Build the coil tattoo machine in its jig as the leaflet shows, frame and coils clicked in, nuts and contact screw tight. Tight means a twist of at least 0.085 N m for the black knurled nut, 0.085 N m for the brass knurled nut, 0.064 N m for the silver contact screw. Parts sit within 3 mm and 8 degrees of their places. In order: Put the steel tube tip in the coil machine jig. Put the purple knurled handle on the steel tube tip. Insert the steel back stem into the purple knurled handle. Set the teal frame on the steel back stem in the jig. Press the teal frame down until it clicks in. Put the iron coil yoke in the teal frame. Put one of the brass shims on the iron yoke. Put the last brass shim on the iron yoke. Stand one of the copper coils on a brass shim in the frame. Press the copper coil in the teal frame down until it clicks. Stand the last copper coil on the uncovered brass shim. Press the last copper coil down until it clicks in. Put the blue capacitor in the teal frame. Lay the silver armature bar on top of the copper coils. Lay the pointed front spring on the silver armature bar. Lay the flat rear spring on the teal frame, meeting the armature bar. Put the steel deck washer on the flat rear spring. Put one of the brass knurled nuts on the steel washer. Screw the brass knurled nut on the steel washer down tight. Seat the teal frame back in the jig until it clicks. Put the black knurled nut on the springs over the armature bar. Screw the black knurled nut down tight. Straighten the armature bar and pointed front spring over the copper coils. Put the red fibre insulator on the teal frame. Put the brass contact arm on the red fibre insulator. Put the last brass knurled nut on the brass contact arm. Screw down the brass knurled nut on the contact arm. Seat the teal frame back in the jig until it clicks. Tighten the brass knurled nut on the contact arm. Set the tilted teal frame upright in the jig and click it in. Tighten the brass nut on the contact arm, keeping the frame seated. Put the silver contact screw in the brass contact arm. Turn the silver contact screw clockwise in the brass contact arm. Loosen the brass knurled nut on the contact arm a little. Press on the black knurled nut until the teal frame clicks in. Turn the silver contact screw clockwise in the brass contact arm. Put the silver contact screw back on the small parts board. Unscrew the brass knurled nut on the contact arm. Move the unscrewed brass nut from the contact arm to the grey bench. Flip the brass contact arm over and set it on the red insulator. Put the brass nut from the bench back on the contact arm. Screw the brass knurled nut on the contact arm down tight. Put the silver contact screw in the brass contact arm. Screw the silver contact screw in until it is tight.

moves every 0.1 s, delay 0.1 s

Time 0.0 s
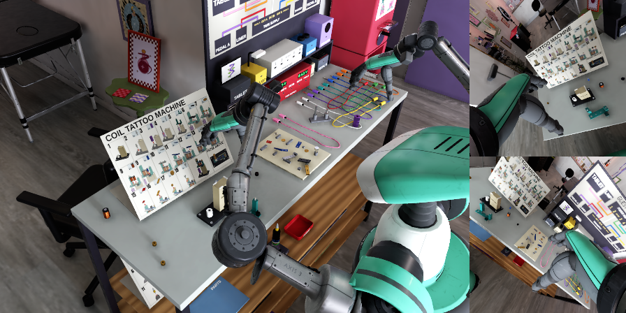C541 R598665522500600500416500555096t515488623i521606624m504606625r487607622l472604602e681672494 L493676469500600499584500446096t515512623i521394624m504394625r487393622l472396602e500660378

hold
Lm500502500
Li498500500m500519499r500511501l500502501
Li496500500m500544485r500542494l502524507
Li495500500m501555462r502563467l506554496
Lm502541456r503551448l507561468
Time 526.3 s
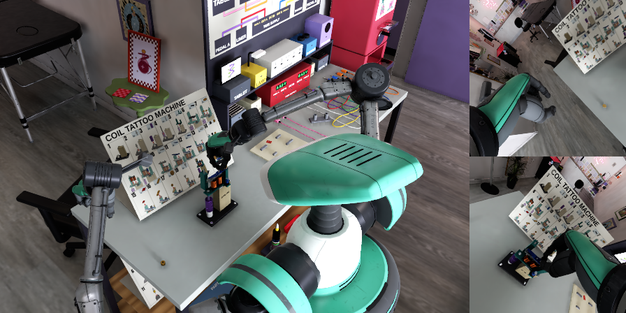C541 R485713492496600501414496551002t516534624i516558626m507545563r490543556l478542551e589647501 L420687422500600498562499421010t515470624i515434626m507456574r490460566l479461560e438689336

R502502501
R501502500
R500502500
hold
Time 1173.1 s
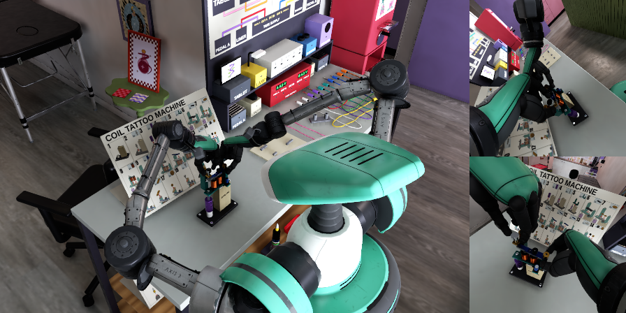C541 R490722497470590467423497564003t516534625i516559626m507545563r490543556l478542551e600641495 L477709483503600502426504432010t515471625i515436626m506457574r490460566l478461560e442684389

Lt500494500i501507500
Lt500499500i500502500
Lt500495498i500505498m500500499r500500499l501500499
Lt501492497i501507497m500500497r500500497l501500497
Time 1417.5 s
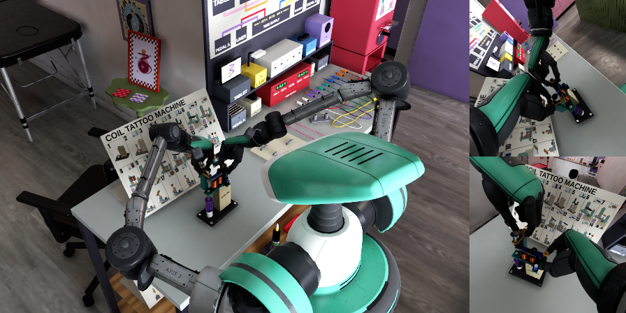C541 R491722498470590468423497564003t515535624i516560625m506545563r490543556l478542551e601643496 L474712487503600503433504426004t515467625i515439626m506457575r490459566l479461559e443686390

Lt500500499i500505500
Lt500497499i500502499
Lt501491497i501508497m500500498r500500499l500500499
Lt501485496i502513495m501500497r500500497l500500497
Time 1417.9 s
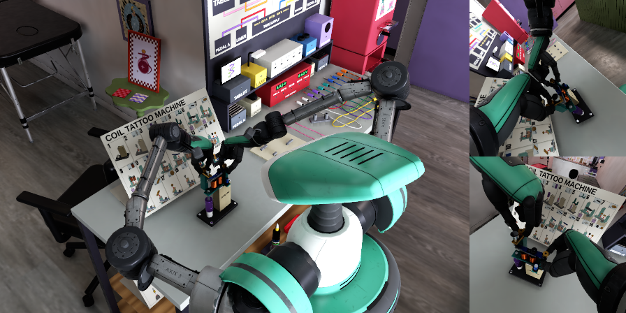C541 R491722498470590468423497564003t515535624i516560625m506545563r490543556l478542551e601643496 L474712487503600503433504426003t515467624i516441626m506457575r490459566l479461559e443686390

Lt502483494i503515494
Lm500500497r500500497
Lm500500497r500500497l501499498
Lm500500497l501499498
Lm500500497r500500497l501499498
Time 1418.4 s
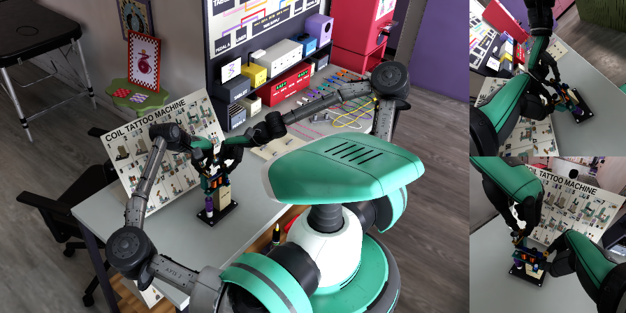C541 R491722498470590468423497564003t515535624i516560625m506545563r490543556l478542551e601643496 L473712487503600503433504426001t515465624i517442625m507456569r490459561l479460555e443686390

Lm500500497l500500498
Lm500500497r500499497l500500498
hold
Lm500500497r500499498l500499498
hold
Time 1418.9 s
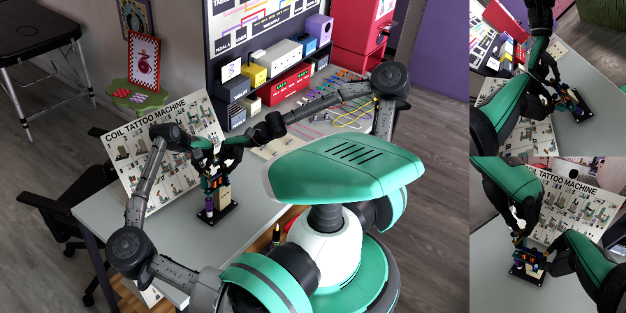C541 R491722498470590468423497564003t515535624i516560625m506545563r490543556l478542551e601643496 L473712487503600503433504426001t515465624i517442625m507456566r490459558l479459553e443686390

Lm500499498r500499498
hold
hold
L501499499500499500500
L501499499500493500500
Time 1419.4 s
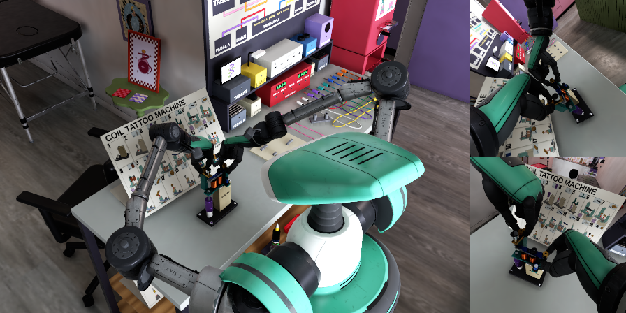C541 R491722498470590468423497564003t515535624i516560625m506545563r490543556l478542551e601643496 L473712487503600503433504426001t515465624i517442625m507455563r490458556l478459551e443686390

L500499499499487500500
L500499499499484500500
L500499500500483500500
L500499500500483500500
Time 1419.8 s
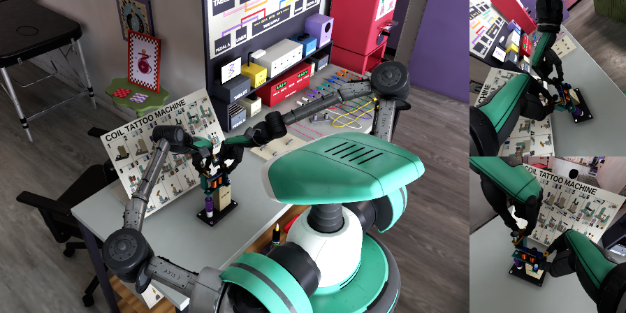C541 R491722498470590468423497564003t515535624i516560625m506545563r490543556l478542551e601643496 L473712487503600502447504415001t514465624i517442625m507455563r490458556l478459551e442685388

L500499500500483499500
L500499499500483499500
L500499499500484500500
L501499500499484500500
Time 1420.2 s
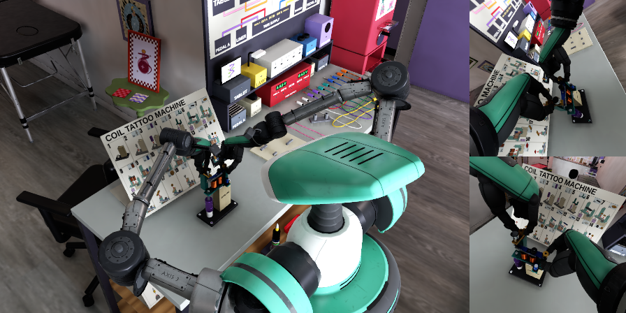C541 R491722498470590468423497564003t515535624i516560625m506545563r490543556l478542551e601643496 L473712487503600503468504405001t513465624i517442625m507455563r490458556l478459551e440683384

L500499500499483500500t505484495m500500499r499499500
L500499500500483499500
L500499499500484500500
L501499499499484499500
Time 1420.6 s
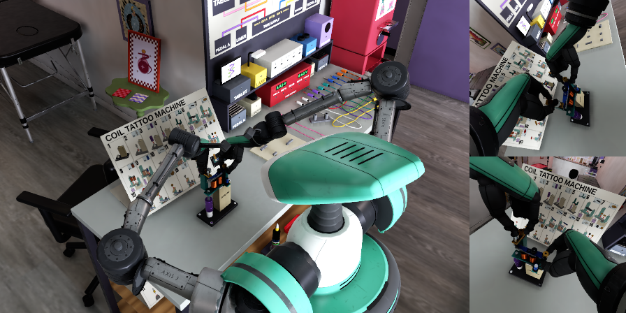C541 R491722498470590468423497564003t515535624i516560625m506545563r490543556l478542551e601643496 L473712487503600503494503400001t514465624i517442625m507455562r490457556l478459551e440680383

L501499500499483500500
L501499500500483500500
Rt502518493 L501499499500484500500
L501499499499484499500
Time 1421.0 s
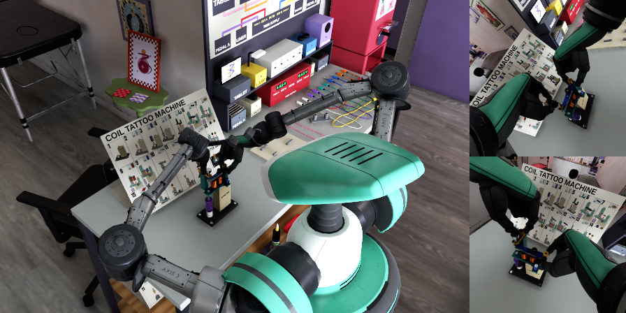C541 R491722498470590468423497564003t515535624i516560625m506545563r490543556l478542551e601643496 L473712487503600503514503401001t514465624i517442625m507455562r490457556l478459551e441678384

L501499500499485499500
L501499500500490500500
hold
Lt506483495i501514495
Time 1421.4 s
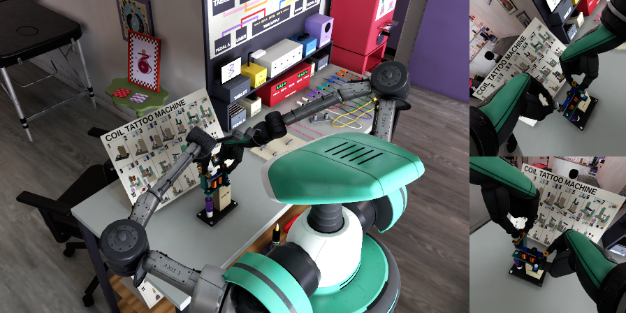C541 R491722498470590468423497564003t515535624i516560625m506545563r490543556l478542551e601643496 L473712487503600503531502405001t513465624i517442625m507455562r490457556l478459551e442676386

hold
hold
L500500499499491500500
L500500499499477499500
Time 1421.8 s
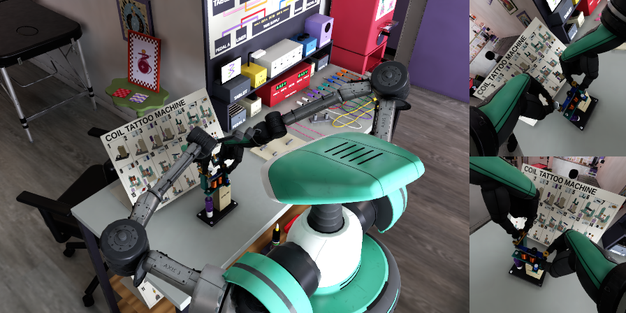C541 R491722498470590468423497564003t515535624i516560625m506545563r490543556l478542551e601643496 L473712487503600503531502405001t514465624i516442625m507455562r490457556l478459551e442676386

L501500500499467499500
L501500500499464499500
L501500500499463499500
L502500500499463499500t508483494
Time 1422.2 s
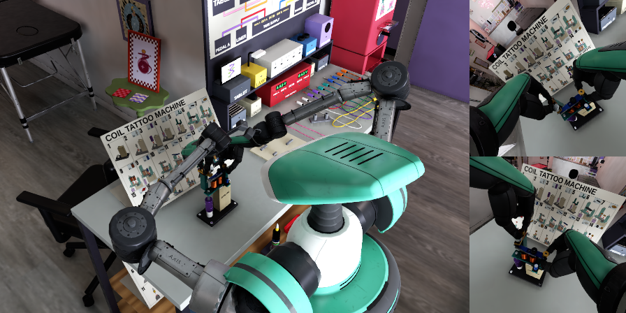C541 R491722498470590468423497564003t515535624i516560625m506545563r490543556l478542551e601643496 L473712486503600503573500432001t511464624i516442625m507455562r490457556l478459551e447672394

L502500500499463499500
L502500499498463499500
L503500500498463499500
L503500501499465499500t511487495
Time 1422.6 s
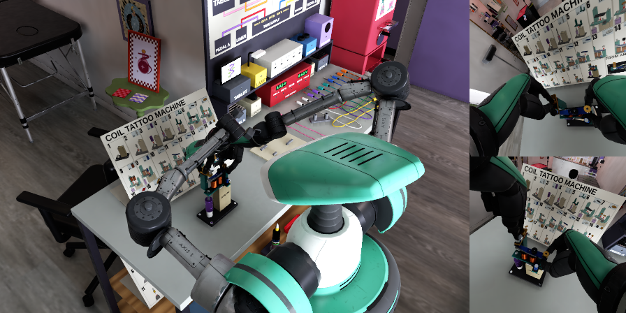C541 R491722498470590468423497564003t515535624i516560625m506545563r490543556l478542551e601643496 L473711485503600503596498471000t511461623i516444625m507455562r490457556l478459551e452671402

L501499501499468499500
L500501500498471499500t502495498i502510496
L500500500500501500500
hold
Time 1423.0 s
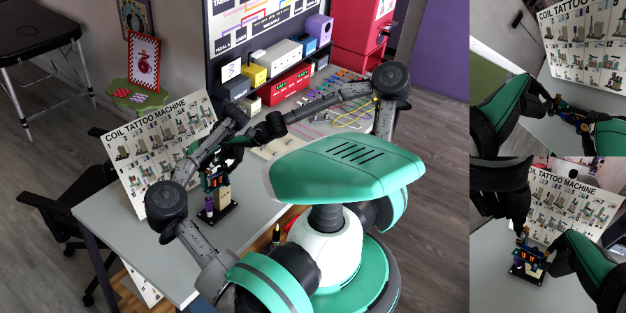C541 R491722498470590468423497564003t516534624i516560625m506545563r490543556l478542551e601643496 L473711486503600503599497512000t513454621i517447624m507455562r490457556l478459551e460672410

hold
hold
L501500501
hold
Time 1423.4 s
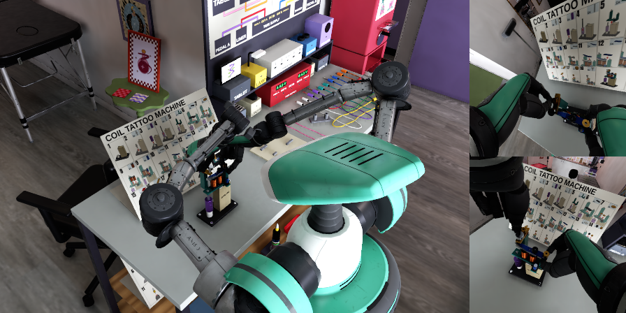C541 R491722498470590468423497564003t516534624i516560625m506545563r490543556l478542551e601643496 L473711485503600504600497498000t512454621i517447624m507455562r490457556l478459551e458671408

L500500500500501500500t504493498i501512495m500500501
L498499498500502500500t503498500i500507498m500500502r500500502l500501501
L495498496500503500500t503505502i500500501m500501507r500501504l501501503e495493493
L494497495500504500500t503509503i499496501m500503508r500502505l501502507e494490490
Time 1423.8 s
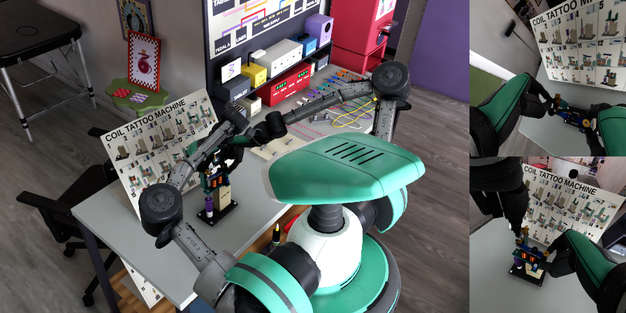C541 R491722498470590468423497564003t516534624i516560625m506545563r490543556l478542551e601643496 L472711485503600503600497497000t512455621i517448624m507456564r490457557l478459552e457671408

L494497496500504500500i499494502m500501508e494489491
L496496497500504500500i499496501r500500502e496490491
L498497498500504500500m499499503r500500502l500500502e498491494
L499496499500505500500l500500502e498490493
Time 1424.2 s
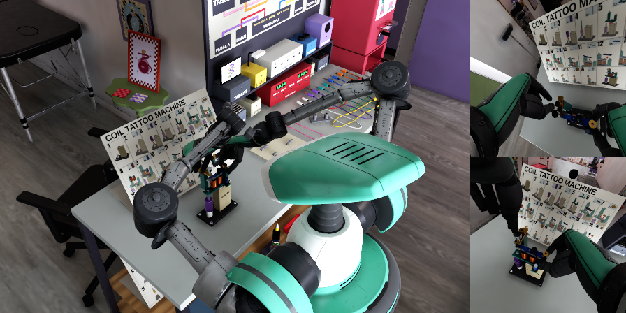C541 R491721498470590468423497564003t516534624i516560625m506545563r490543556l478542551e601643496 L470709483503600503599497490000t515463624i516443626m506457573r490459562l479461558e455666404

L499496499500504500500r500500502e499490494
L499494499500504499500r500500502e499490494
L500495498500504500500e499491494
L500495498500504500500e499490493
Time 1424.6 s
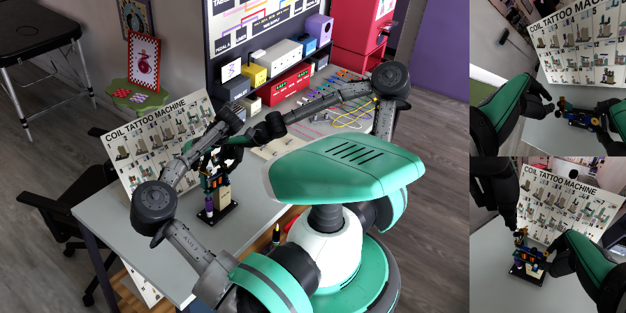C541 R491721498470590468423497564003t516534624i516560625m506545563r490543556l478542551e601643496 L470708483504600503599497485000t515463624i516443626m506457574r490459565l478461560e455664402

L499496498500504500500r500501501e500491495
L499495499500504500500
L499495499500504500500
L500494499500505500500
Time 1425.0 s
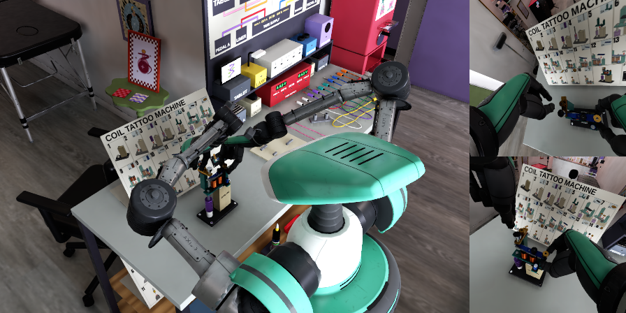C541 R491722498470590468423497564003t516534624i516560625m506545563r490543556l478542551e601643496 L470706482504600503598497480000t515463624i516443626m506457574r490460566l478461560e455660400

L499495499500505500500
L499495499500504500500
L499496499500503500500
L500497499
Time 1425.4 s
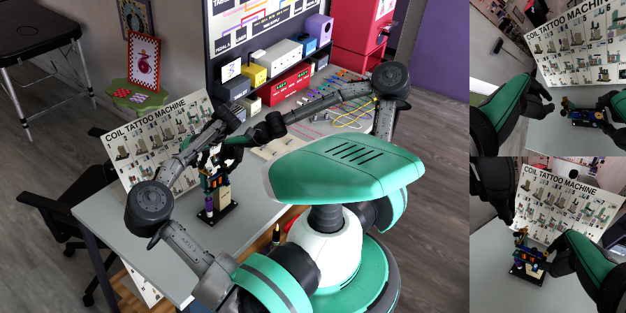C541 R491722498470590468423497564003t516534624i516560625m506545563r490543556l478542551e601643496 L469704482504600503596497474000t515463624i516443626m506457574r490460566l478461560e454660398

L500499499500501500500
hold
L500500500
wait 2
L500499500500504500500t500503500i500497500
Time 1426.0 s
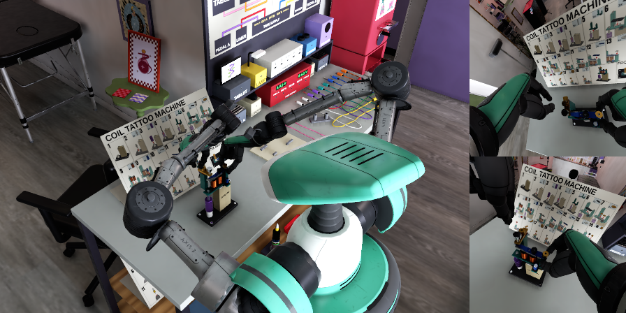C541 R491722498470590468423497564003t516534624i516560625m506545563r490543556l478542551e601643496 L469704482504600503596497472000t515463624i516443626m506457574r490460566l478461560e453660397

L501499500500508500500t500509500i499491499
L501498500500511500500t500514500i499486500
L501498500500511500500
L501499500500512499500
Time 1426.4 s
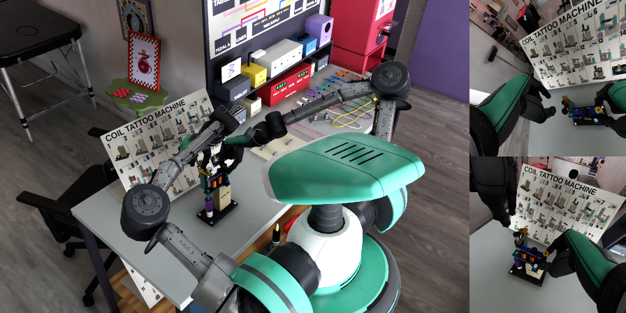C541 R491722498470590468423497564003t516534624i516560625m506545563r490543556l478542551e601643496 L469703482504600502592497462014t515474624i515433625m506457574r490460566l478461560e452660396

L501499500500512499500
L501499500500512500500
L502499500500512500500
L501499500500512500500
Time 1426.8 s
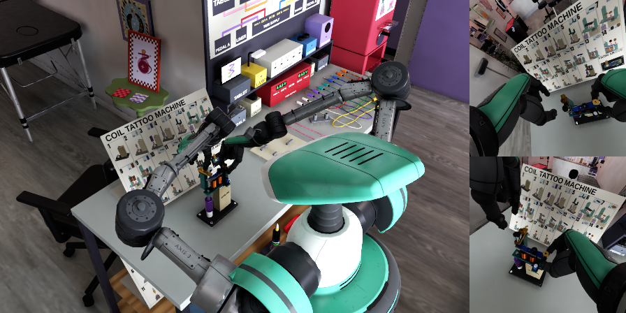C541 R491722498470590468423497564003t516534624i516560625m506545563r490543556l478542551e601643496 L470703482505600501585496447020t515478624i515429626m506457574r490460566l478461560e450661393

L501498500501511500500
L501498500501511500500
L502498500500512500500e496501493
L502498500500512500500
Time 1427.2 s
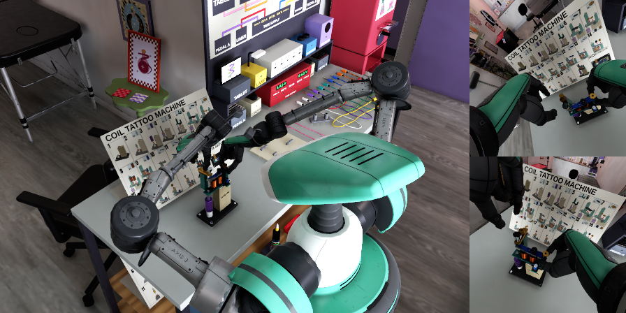C541 R491722498470590468423497564003t516534624i516560625m506545563r490543556l478542551e601643496 L471703482505600501575497434020t515478624i515429626m506457574r490460566l478461560e447662390

L502498500500512500500
Rt500518493 L502499500500512499500
L502499501500512499500
L502499501500511500500
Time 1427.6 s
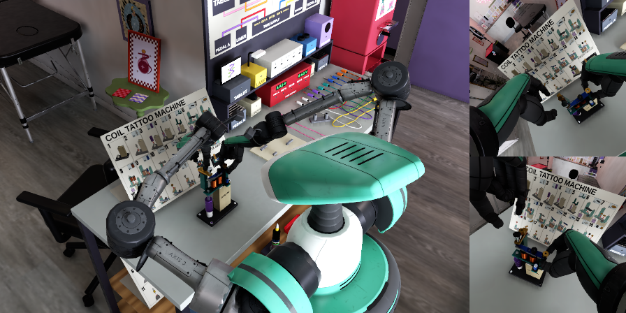C541 R491722498470590468423497564003t515534624i516560625m506545563r490543556l478542551e601643496 L471702482506600499561496421020t515478624i515429626m506457574r490460566l478461560e445664387

L502499501500511500500
L503499500501512500500
L502500500501512500500
L503500500502511500500e497501494
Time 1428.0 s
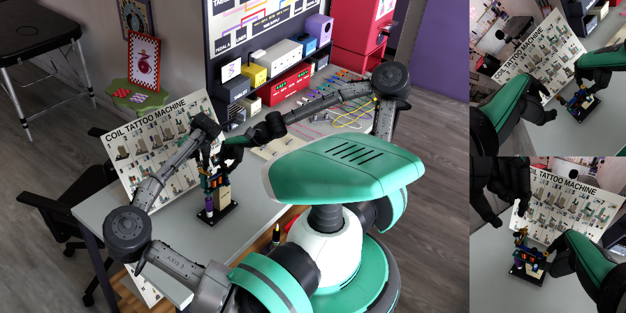C541 R491722498470590468423497564003t515534624i516560625m506545563r490543556l478542551e601643496 L472702483505600499549497413020t515478624i515429626m506457574r490460566l478461560e444665386

L504500500502511501500
L505500501502512501500
L506501501502512501500
L506501501503511501500
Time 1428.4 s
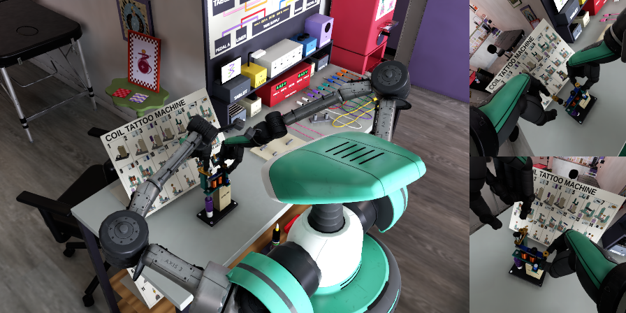C541 R491722498470590468423497564003t515534624i516560625m506545563r490543556l478542551e601642496 L474702483504600501535499406020t515478624i515429626m506457574r490460566l478461560e443667384

L506501501503511501500
L506501501503511501500
L506500501502512501500
L506501501502512501500
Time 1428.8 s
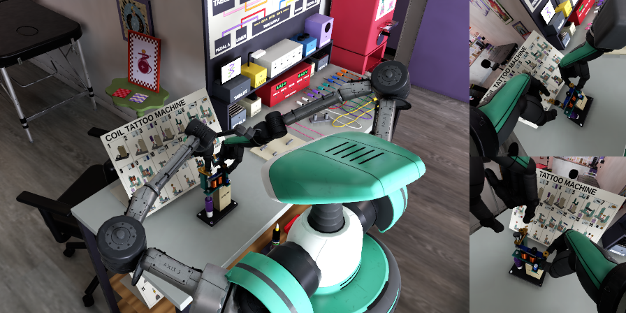C541 R491722498470590468423497564003t515534624i516560625m506545563r490543556l478542551e601643496 L476703484503600504520503402020t515478624i515429626m506457574r490460566l478461560e442669383

L506501501502511500500
L506501501503511501500
L506500501503511501500
L506501501502512501500
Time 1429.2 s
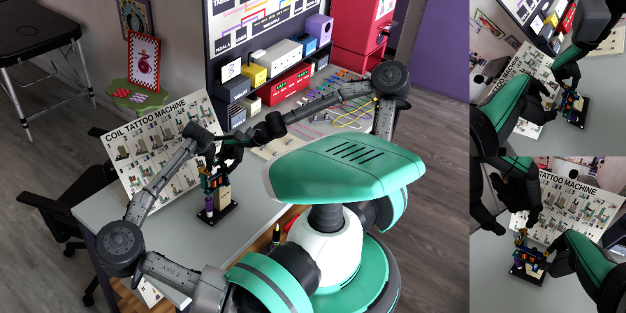C541 R491722498470590468423497564003t515534624i516560625m506545563r490543556l478542551e601643496 L479703484502600507503507400020t515478624i515429626m506457574r490460566l478461560e441672382

L506501501502512500500
L505502501502511501500
L505502501503511501500
L506507501502509501500
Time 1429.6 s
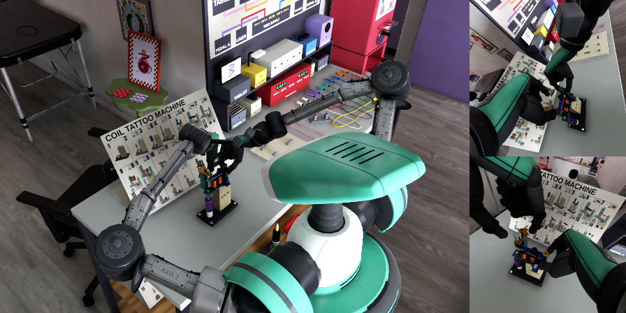C541 R491722498470590468423497564003t515534624i516560625m506545563r490543556l478542551e601643496 L481704485502600509487509401020t515478624i515429626m506457574r490460566l478461560e440675382

L506514502501507500500e499508501
L506519502e499506500
L504519502
L502512501
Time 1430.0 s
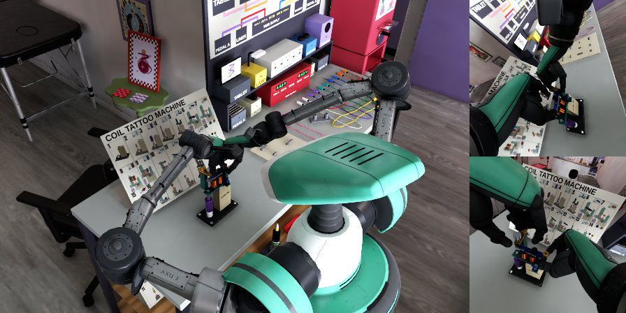C541 R491721498470590468423497564003t515534624i516560625m506545563r490543556l478542551e601643496 L483710486503599510479511403020t515478624i515429626m506457574r490460566l478461560e440678382

hold
L500500500501500500500
hold
L500500499
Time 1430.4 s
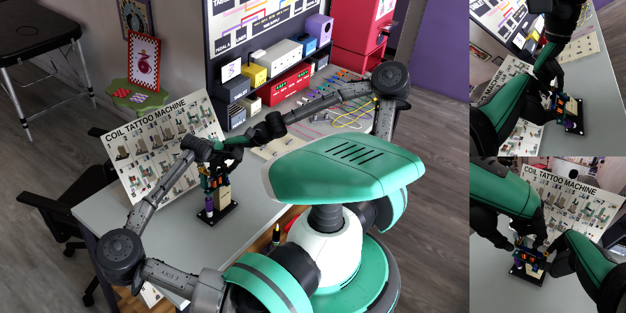C541 R491722498470590468423497564003t515534624i516560625m506545563r490543556l478542551e601643496 L484712486503599511479511403020t515478624i515429626m506457574r490460566l478461560e440679382

hold
L500501499
L500503500
L500504500
L500505499
